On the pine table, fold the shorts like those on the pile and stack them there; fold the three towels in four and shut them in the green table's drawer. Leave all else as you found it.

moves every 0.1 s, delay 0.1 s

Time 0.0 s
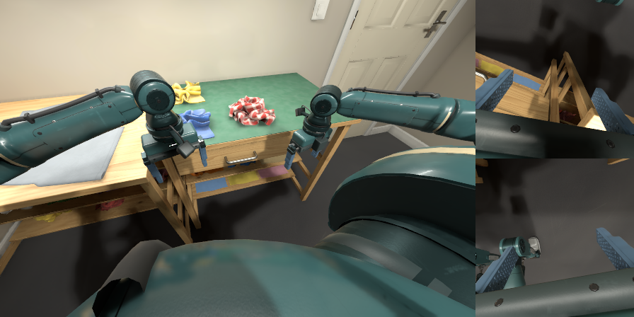C547 R554603343500600499589500546110e615539301 L464586319501600500411501454110e405542273 E473546

hold
E509499
E531496
E563491
E596487
E623483
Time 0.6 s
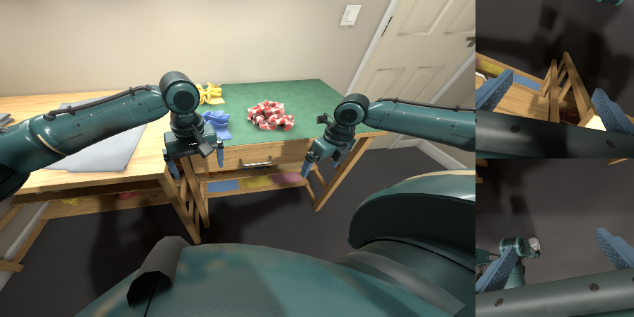C545 R579604328500600499597500525110e628540273 L485587325501600500403501475110e417542293 E486545

E638481
E640481
E629483
E606486
E574490
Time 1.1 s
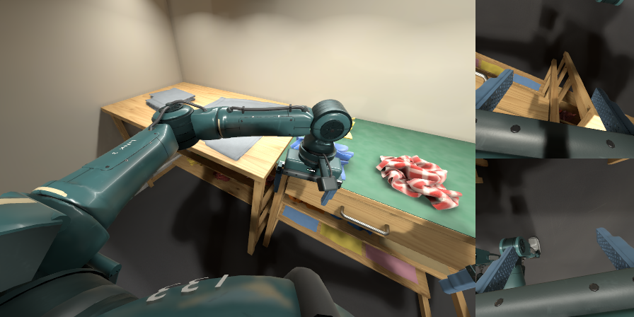C539 R624606251500600499589500455110e625542177 L552589310501600500411501545110e480544332 E527539

hold
hold
hold
hold
hold
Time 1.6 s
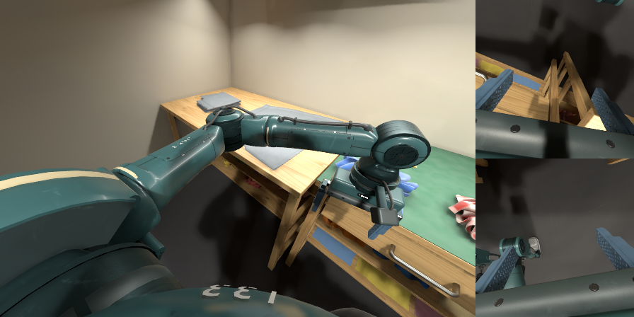C538 R626606233500600500582500443110e616542160 L563589302501600500418501557110e494545333 E535538

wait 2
R500499500 L500499500
R500496500e500496500 L500496500e500496500
R500491500e500491500 L500491500e500491500
R500486500e500486500 L500486500e500486500
R500482500e500482500 L500482500e500482500
R500478500e500479500 L500478500e500479500
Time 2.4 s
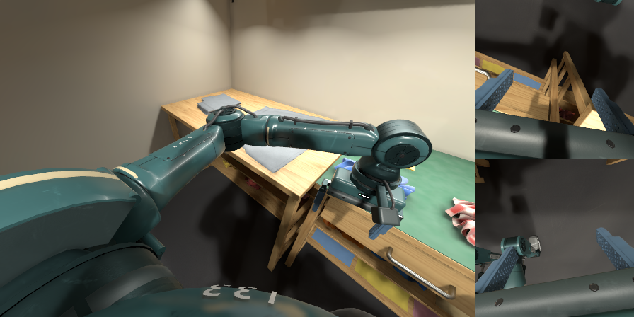C538 R626606233500600500582500443110e616542159 L563589302501600500418501557110e494544333 E535538

R500474500e500478500 L500474500e500477500
R500477500e500479500 L500477500e500478500
R500479500e500479500 L500479500e500479500
R500480500e500479500 L500480500e500479500
R500480500e500479500 L500480500e500479500
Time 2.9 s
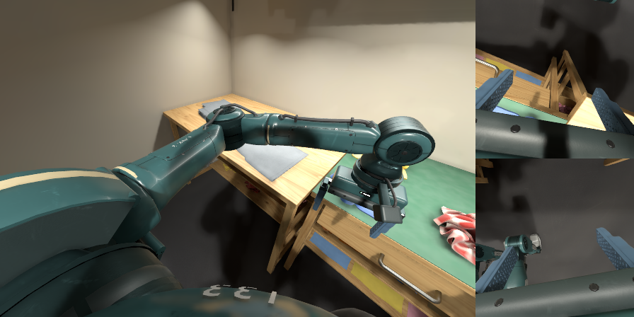C538 R626605233500600500582500443110e616542159 L563587302501600500418501557110e494544333 E535538

R500478500e500478500 L500478500e500478500
R500477500e500478500 L500477500e500478500
R500478500e500478500 L500478500e500479500
R500479500e500479500 L500479500e500479500
R500481500e500480500 L500480500e500480500
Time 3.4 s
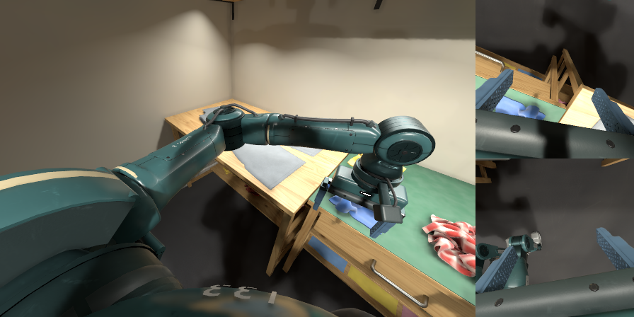C538 R626604233500600500582500443110e616542159 L563587302501600500418501557110e494544333 E535538

R500481500e500480500 L500480500e500480500
R500480500e500479500 L500480500e500479500
R500479500e500479500 L500480500e500479500
R500479500e500479500 L500479500e500479500
R500479500e500479500 L500479500e500479500
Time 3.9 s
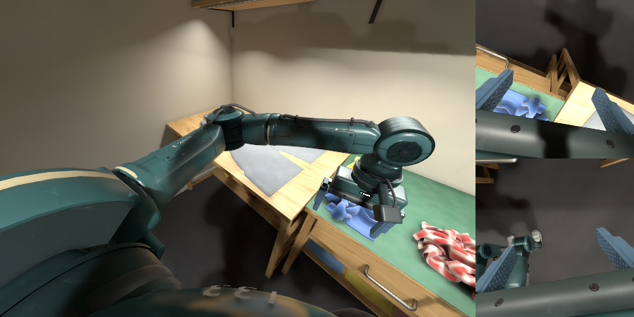C538 R626605233500600500582500443110e616542159 L563587302501600500418501557110e494544333 E535538

R500480500e500479500 L500480500e500480500
R500479500e500479500 L500479500e500479500
R500479500e500479500 L500479500e500479500
R500480500e500480500 L500481500e500480500
R500484500e500482500 L500485500e500482500
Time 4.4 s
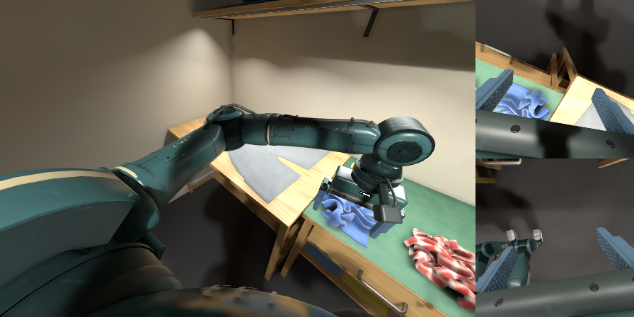C538 R626605233500600500582500443110e616542159 L563588302501600500418501557110e494544333 E535538

R500490500e500485500 L500489500e499486500
R500495500 L500494500e500492500
R500498500 L500498500
hold
hold
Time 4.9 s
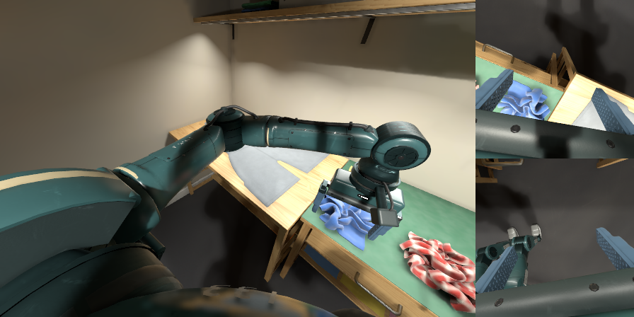C538 R626606233500600499582500443110e616542159 L563589302501600500418501557110e494545333 E535538

hold
hold
L483502505
L465505511
L458506514
L458506513
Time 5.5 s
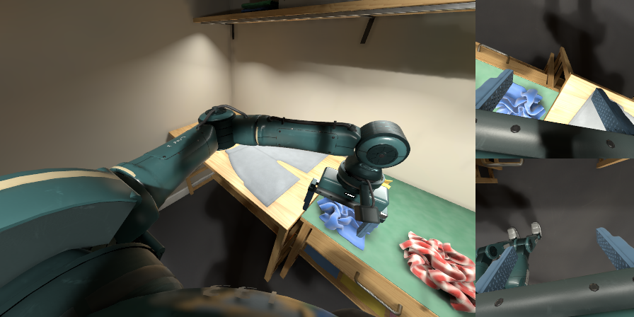C538 R626606233500600500582500443110e616542159 L553591305501600500418501557110e482547339 E535538

L460506512
L460506512
L459506513
L459506513
L460506512
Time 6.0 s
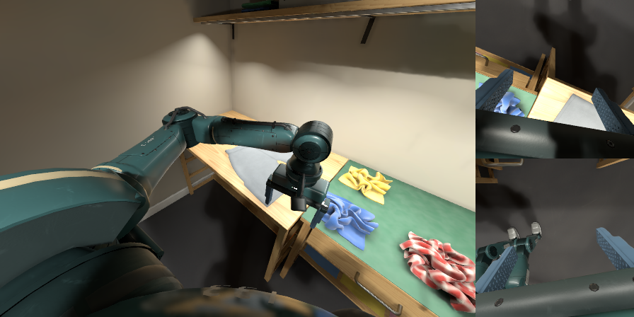C538 R626606233500600500582500443110e617542159 L530594313501600500418501557110e458549343 E535538

L460505512e454498498
L460505513499500501500
L460506513
L459506512
L460506513
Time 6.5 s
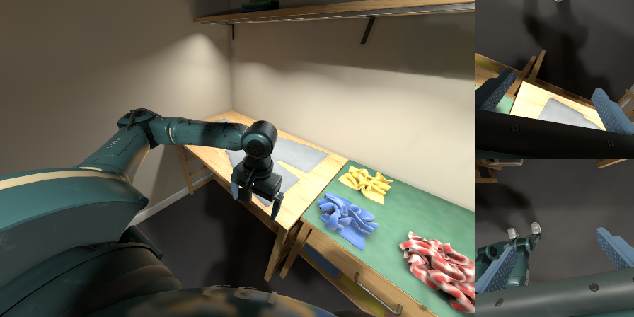C538 R626606233500600500582500443110e617542159 L508598320501600499418501557110e432549339 E535538

L460506513
L460506513
L459506513
L459506512
L460505512
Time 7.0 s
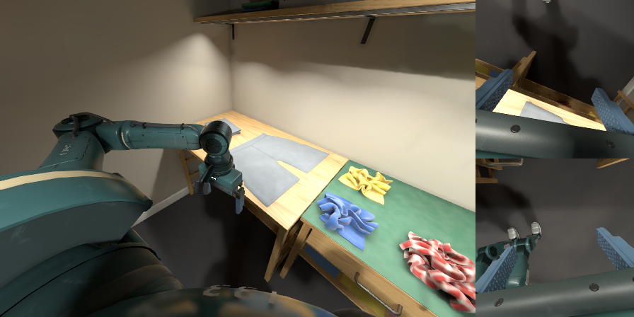C538 R626606233500600500582500443110e617542159 L485601327501600499418501558110e407546325 E535538

L460506513500500500500
L460506513
L459506513
L459506513
L462505511e483492472
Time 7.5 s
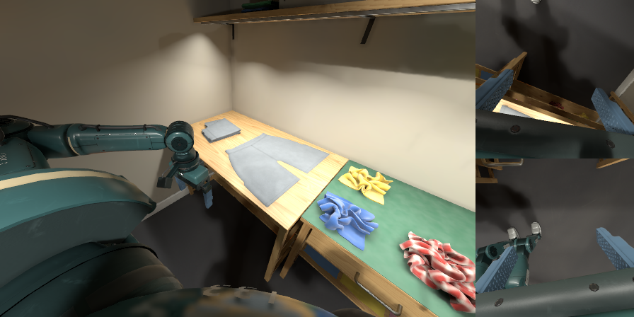C538 R626606233500600500582500443110e617542160 L462604335501600499418501558110e391540307 E535538

L477503507
hold
hold
hold
hold
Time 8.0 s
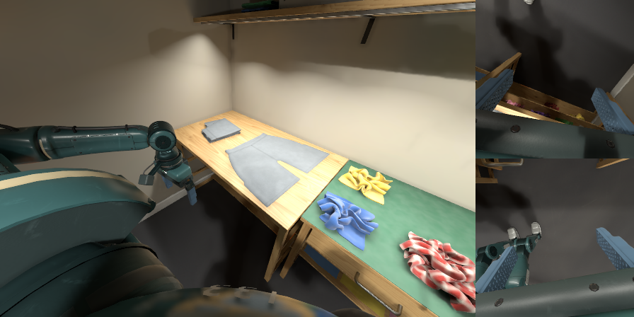C538 R626606233500600500582500443110e616542159 L454605337501600500418501558110e388539302 E535538

B500501500
B501503499
B502506499
B503509498
B503511498
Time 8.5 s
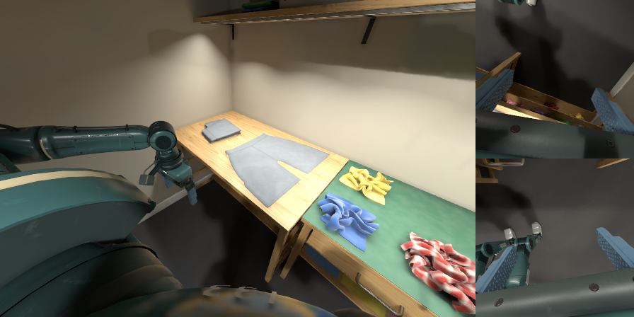C538 R626606233500600500582500443110e616542160 L454605337501600500418501558110e388539303 E535538

B503513497
B504515497
B505517496
B506519495
B507521495
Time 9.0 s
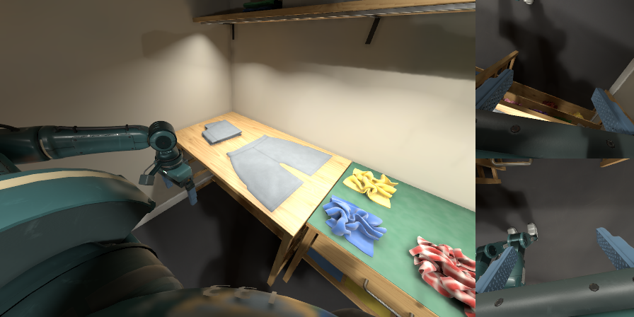C538 R626606233500600500582500443110e616542160 L454605337501600500418501558110e388539302 E535538

B507523495
B507525495
B508527494
B509529493
B509530493
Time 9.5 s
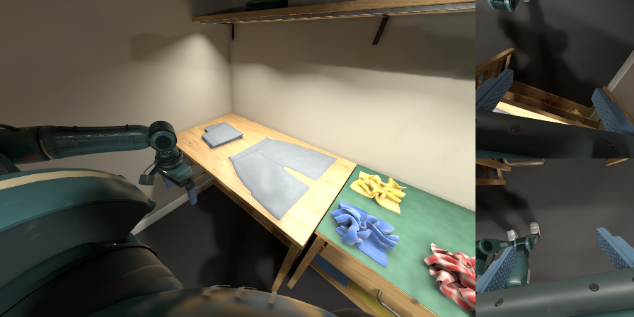C538 R626606233500600500582500443110e616542160 L454605337501600500418501558110e388539303 E535538

B509531493
B510533493
B510534493
B511535492
B511536492
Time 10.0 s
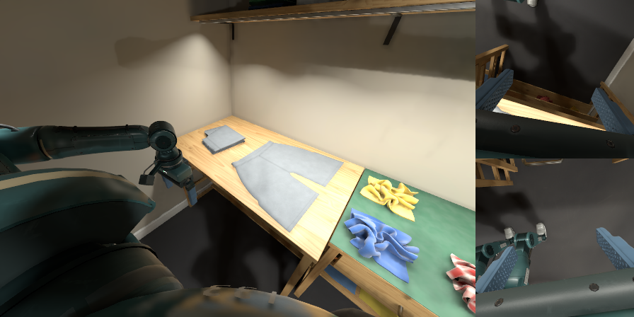C538 R626606233500600500582500443110e617542159 L454605337501600500418501558110e388539302 E535538

B511537492
B511538492
B511539491
B512539491
B512539491
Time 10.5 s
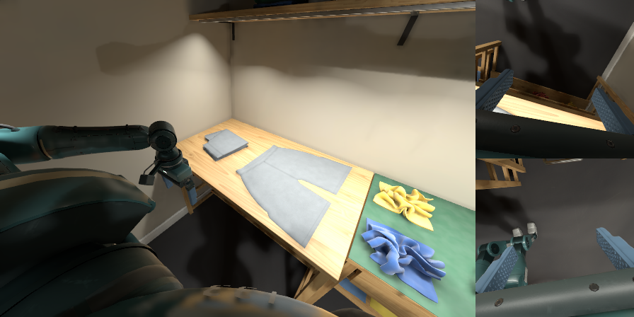C538 R626606233500600500582500443110e617542160 L454605337501600500418501558110e388539303 E535538

B512539491
B512539491
B512539492
B511538492
B511538491
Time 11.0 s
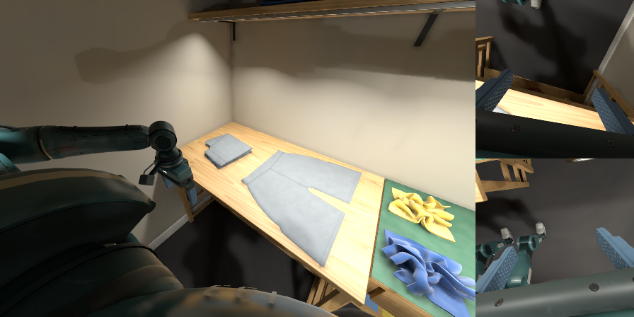C538 R626606233500600499582500443110e617542159 L454605337501600500418501558110e388539302 E535538

B511537491
B511537492
B511536492
B511535492
B510534492
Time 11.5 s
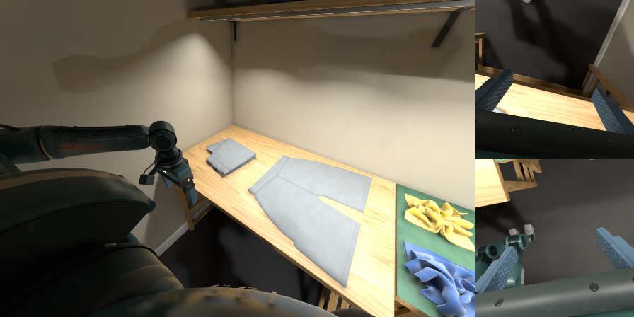C538 R626606233500600500582500443110e617542159 L454605337501600500418501558110e388539302 E535538

B510533493
B509532493
B509530494
B508528494
B508526494
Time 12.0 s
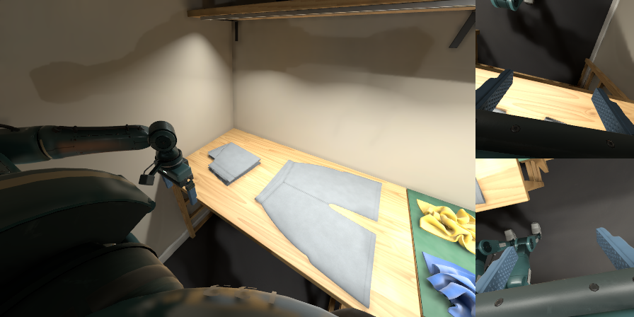C538 R626606233500600499582500443110e617542159 L454605337501600500418501558110e388539302 E535538

B507525494
B507523495
B506521495
B506519496
B505517496
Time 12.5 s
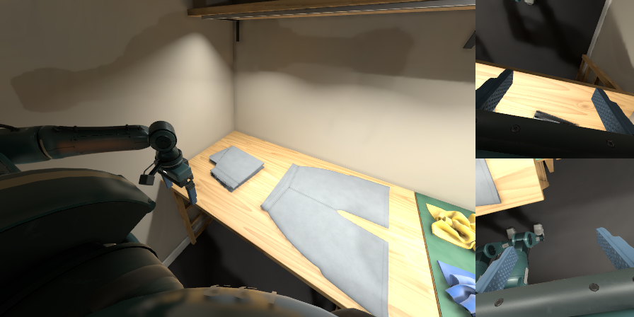C538 R626606233500600500582500443110e617542159 L454605337501600500418501558110e388539302 E535538

B504514497
B504512497
B503510498
B502508498
B501506499
